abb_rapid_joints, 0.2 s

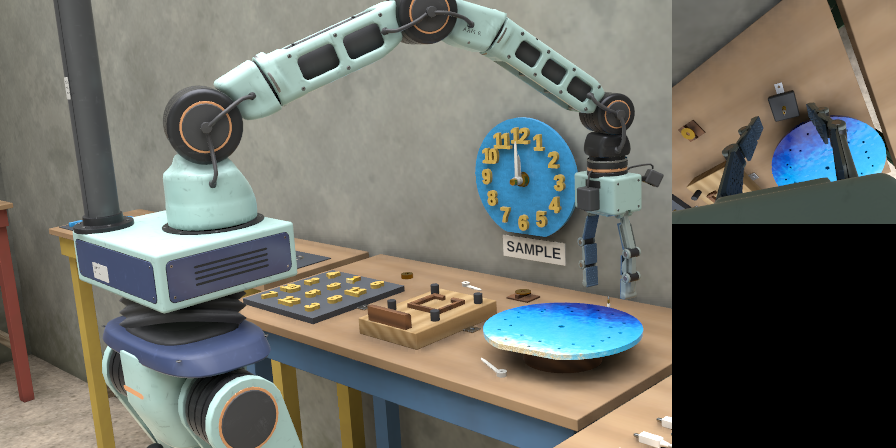R joints 25 64 0 63 0 54 -12, 609 -271 85, 0 0 -100, -24 -97 0, 78. Torso joints 420. Base. Camera -623 -1126 535, 60 77 -21, 77 -63 -8
MoveAbsJ [25.1,63.6,-0.1,62.5,0.3,54.0,-11.7], vmax, fine, tool0;
g_MoveTo 77.8;
Set_torso [419.6];
Set_base [0.0,0.0,0.0];

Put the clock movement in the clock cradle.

MoveAbsJ [25.1,66.6,-0.1,61.5,0.4,52.1,-11.7], vmax, fine, tool0;
Set_base [-0.1,-0.2,0.0];
